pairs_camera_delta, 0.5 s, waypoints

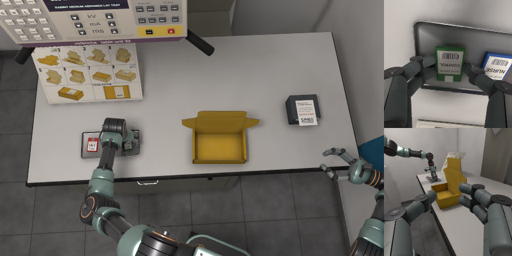R 481 115 1236, -93 -35 12, 37 -87 32, 33, tips 0 -26 146, 12 24 147, -12 24 147. L -276 61 1475, 1 27 96, -99 12 -2, 39, tips 0 31 145, 12 -26 146, -12 -25 146. Base. Camera 2234, 1 -33 -94

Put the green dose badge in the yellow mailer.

R: position x=+0 y=+0 z=+0 grip=-1 thumb thumb_x=+0 thumb_y=+1 thumb_z=+0 index index_x=+0 index_y=-1 index_z=+0 middle middle_x=+0 middle_y=-1 middle_z=+0 | L: position x=+7 y=-22 z=-65 rotation rx=+0.1 ry=+0.4 rz=+0.1 grip=-15 thumb thumb_x=+0 thumb_y=-11 thumb_z=-2 index index_x=+0 index_y=+7 index_z=-2 middle middle_x=+0 middle_y=+7 middle_z=-2
